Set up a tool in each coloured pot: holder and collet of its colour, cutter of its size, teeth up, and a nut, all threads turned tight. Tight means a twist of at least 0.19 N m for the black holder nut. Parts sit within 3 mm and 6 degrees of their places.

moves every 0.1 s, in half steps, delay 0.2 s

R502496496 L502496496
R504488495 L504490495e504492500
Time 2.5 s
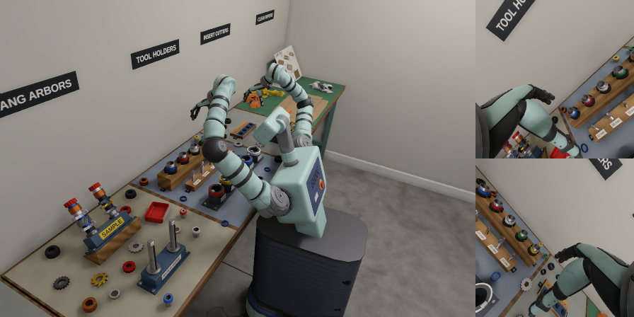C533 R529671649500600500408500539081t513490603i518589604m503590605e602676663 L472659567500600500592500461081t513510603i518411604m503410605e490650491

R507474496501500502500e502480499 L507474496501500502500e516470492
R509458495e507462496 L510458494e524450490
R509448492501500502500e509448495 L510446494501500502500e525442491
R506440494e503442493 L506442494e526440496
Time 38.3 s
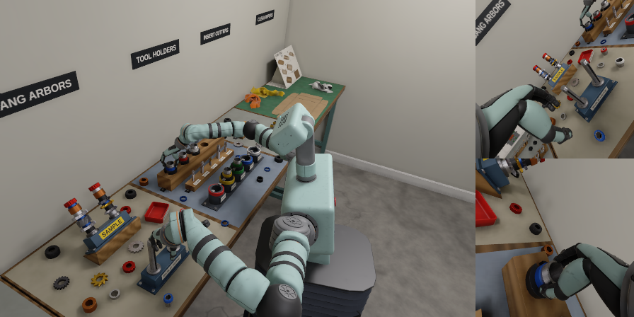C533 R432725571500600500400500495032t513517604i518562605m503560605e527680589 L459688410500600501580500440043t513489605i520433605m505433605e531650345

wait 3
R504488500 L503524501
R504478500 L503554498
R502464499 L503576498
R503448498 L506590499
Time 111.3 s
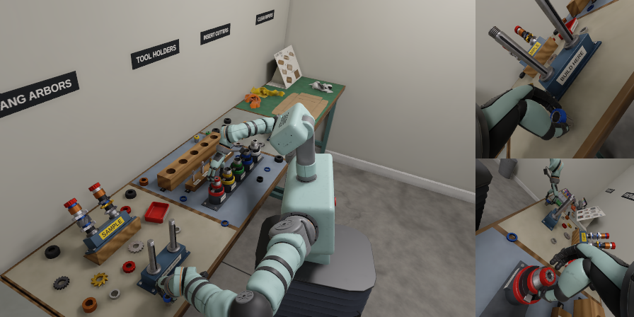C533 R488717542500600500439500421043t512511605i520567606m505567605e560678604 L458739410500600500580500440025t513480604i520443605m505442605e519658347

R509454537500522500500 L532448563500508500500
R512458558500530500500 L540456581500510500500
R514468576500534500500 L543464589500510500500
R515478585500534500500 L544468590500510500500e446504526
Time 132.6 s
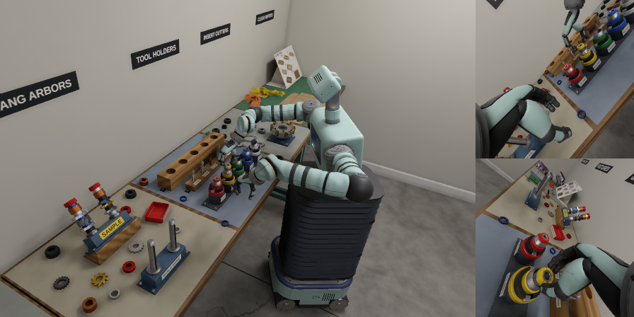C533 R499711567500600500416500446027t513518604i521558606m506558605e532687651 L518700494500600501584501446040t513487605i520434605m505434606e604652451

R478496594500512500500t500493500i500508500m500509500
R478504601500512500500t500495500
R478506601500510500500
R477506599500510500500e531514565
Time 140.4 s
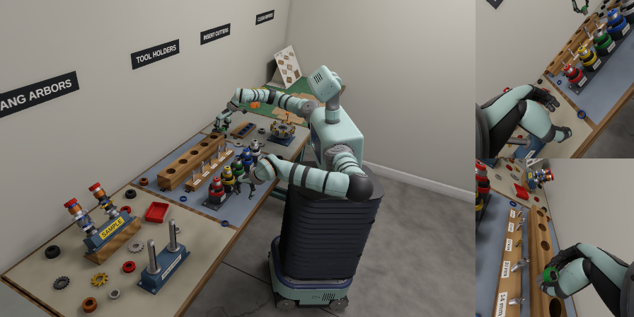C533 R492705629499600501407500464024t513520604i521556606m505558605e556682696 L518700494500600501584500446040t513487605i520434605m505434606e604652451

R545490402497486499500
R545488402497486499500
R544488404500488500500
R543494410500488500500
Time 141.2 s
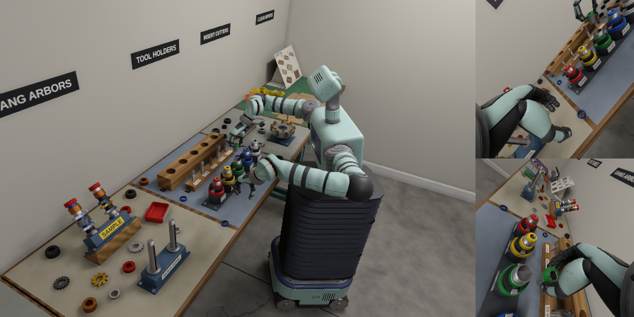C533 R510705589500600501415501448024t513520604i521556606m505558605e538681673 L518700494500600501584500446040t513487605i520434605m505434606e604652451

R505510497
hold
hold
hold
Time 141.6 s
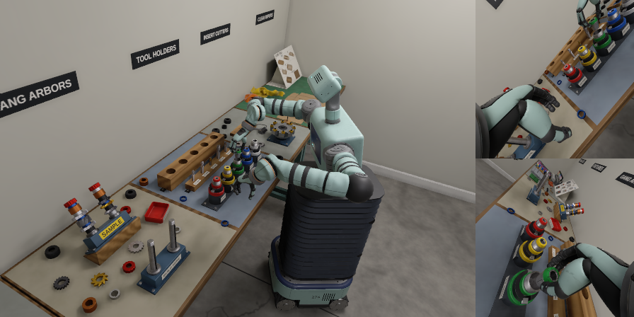C533 R511709586500600500416500446024t513520604i521556606m505558605e537684671 L518700494500600501584500446040t513487605i520434605m505434606e604652451

hold
hold
hold
R501496506
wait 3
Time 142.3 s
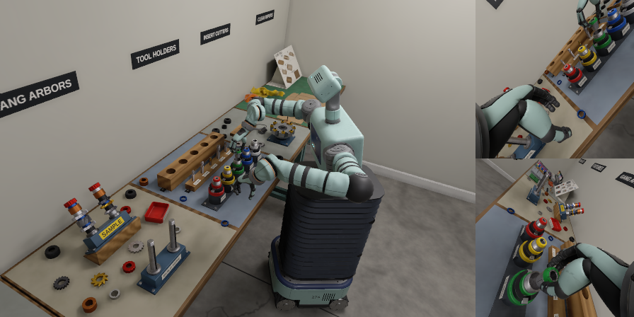C533 R511709587500600500415500447024t513520604i521556606m505558605e538684671 L518700494500600501584500446040t513487605i520434605m505434606e604652451

R503516498
R503532498
R503530498
R503522501
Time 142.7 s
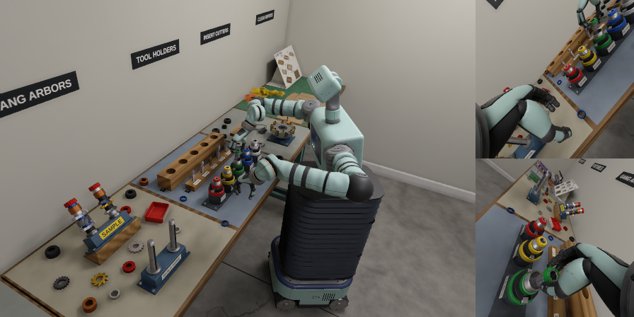C533 R511710586500600500415500447024t513520604i521556606m505558605e538685671 L518700494500600501584500446040t513487605i520434605m505434606e604652451

R502516503
R504514502
hold
R501500502t501516496i497489497m501492497
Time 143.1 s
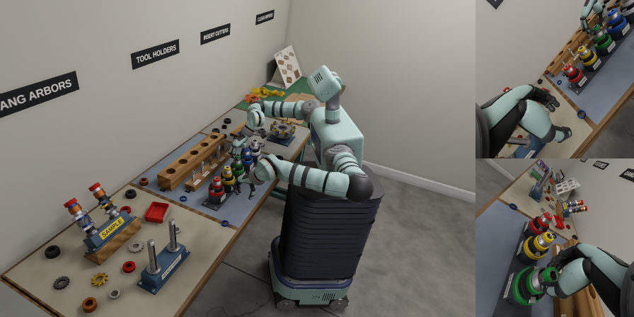C533 R511717586500600500416500446024t513520604i521556606m505558605e538689671 L518700494500600501584500446040t513487605i520434605m505434606e604652451

hold
hold
hold
R502494503t501509498i499495499m500496499
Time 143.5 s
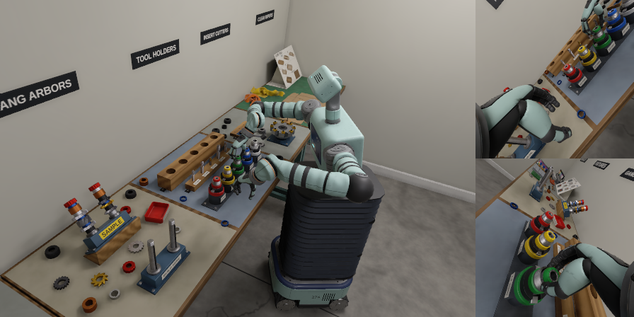C533 R512718586500600500416500446024t512520604i520555605m506558605e539690671 L518700494500600501584501446040t513487605i520434605m505434606e604652451

R502488503t501500500i501500500m499500500
R502476503t500499500i500501500m500501500
R501466506t500499500i500502500m500502500
R496464524t500499500i500502500m500502500
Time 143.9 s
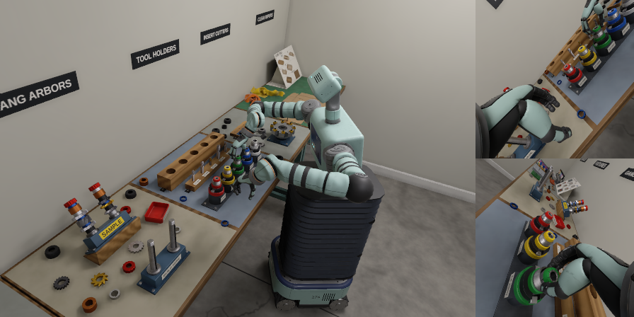C533 R511716586500600500416500447026t512518605i520556606m506558605e538688671 L518700494500600501584500446040t513487605i520434605m505434606e604652451

R489466547t500495500i500508500m500506500
R480482571i500508500m500506500e531502554
R476500590
R475510597t501498500m499502500
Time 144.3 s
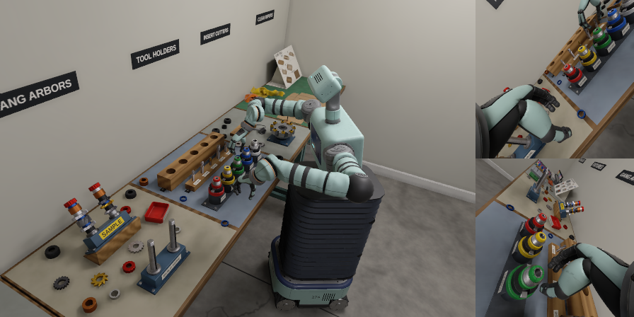C533 R509710593500600500416500446033t512516605i520561606m506562605e542685679 L518700494500600501584501446040t513487605i520434605m505434606e604652451

R474514598
R473514597
R474514596
R474514596e551506544
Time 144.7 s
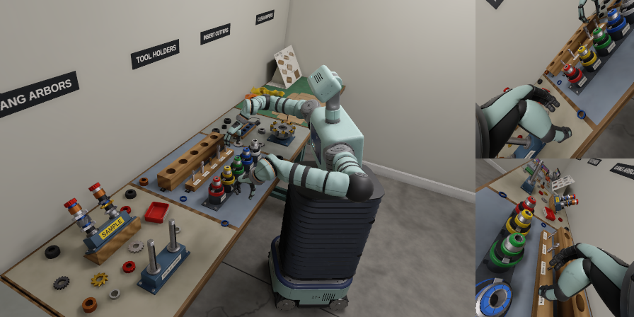C533 R503712614500600500416500446040t513513605i520565606m505565605e554687694 L518700494500600501584501446040t513487605i520434605m505434606e604652451

R475518593e548510536
R480532578
R484542557
R493550530
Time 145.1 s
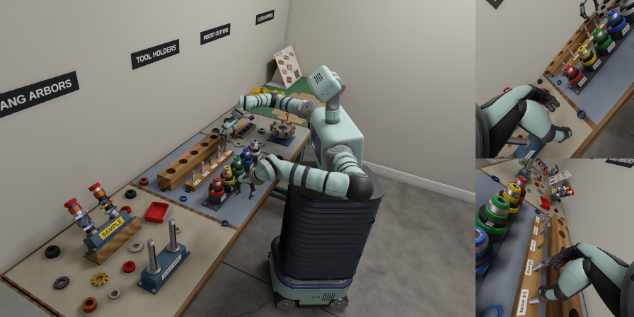C533 R498716632500600500416500446040t513513605i520565606m505565605e563688701 L518700494500600501584500446040t513487605i520434605m505434606e604652451

R499552510
R501546502
R502536499
R503518498
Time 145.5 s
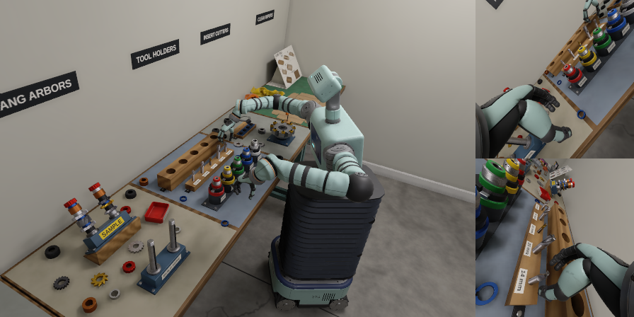C533 R495729640500600500416500446040t513513605i520565606m505565605e568694703 L518700494500600501584500446040t513487605i520434605m505434606e604652451

hold
R503498501
hold
hold
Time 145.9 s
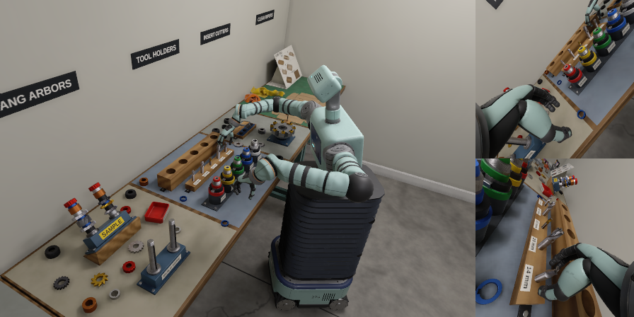C533 R495733640500600500416500447040t513513605i520565606m505565605e569695703 L518700494500600501584500446040t513487605i520434605m505434606e604652451

hold
hold
R502496499
R503496498
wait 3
R501498497
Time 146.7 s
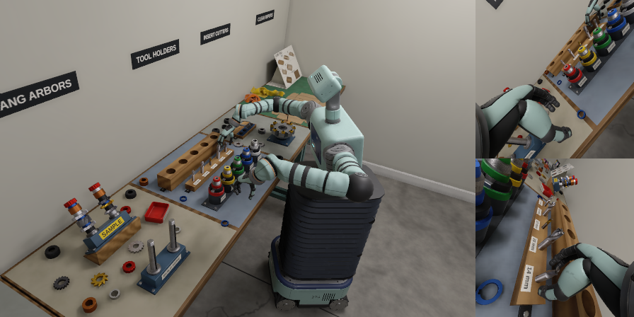C533 R496732640500600500416500446040t513513605i520565606m505565605e569695703 L518700494500600501584500446040t513487605i520434605m505434606e604652451

R500496493
hold
hold
hold
hold
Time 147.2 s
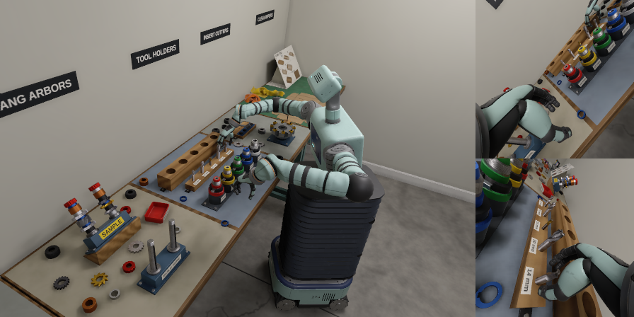C533 R495732639500600500416500446040t513513605i520565606m505565605e568696703 L518700494500600501584500446040t513487605i520434605m505434606e604652451

hold
R501498502t500506500i500494500m500495500
hold
R501498502i500493500
Rt500505500i500493500m500495500
Rt500504500i500493500m500495500
Rt500504500i500493499m500495500
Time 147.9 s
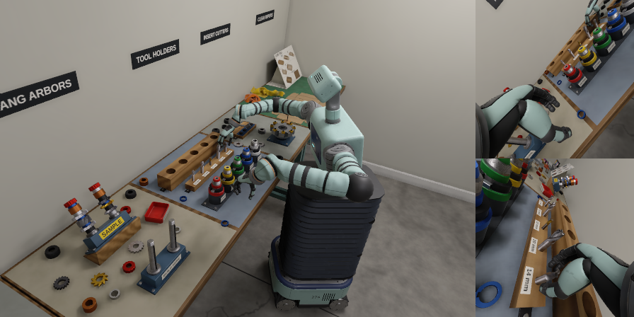C533 R495733639500600500416500446030t513518605i520560606m505561605e568696703 L518700494500600501584500446040t513487605i520434605m505434606e604652451

Rt500505500i500493499m500495500
Rt500505500i500494500m500495500
Rt500505500i500495500m500495500
Rt500505500i500495500m500495500
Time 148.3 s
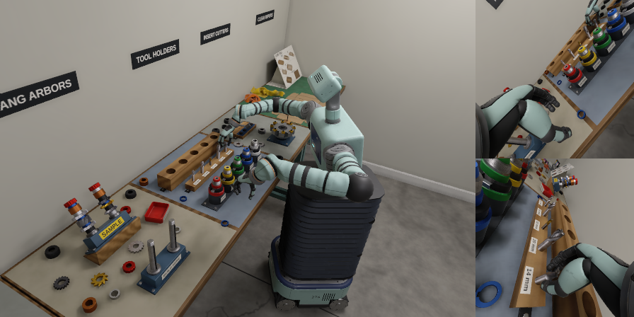C533 R495733639500600500416500446018t513522605i520551605m505555605e568696703 L518700494500600501584500446040t513487605i520434605m505434606e604652451

Rt500505500i500494500m500495500
Rt500501500i500499500m500495500
Rt500502499i499498499m500499500
Rt500506498i498496498m500498499
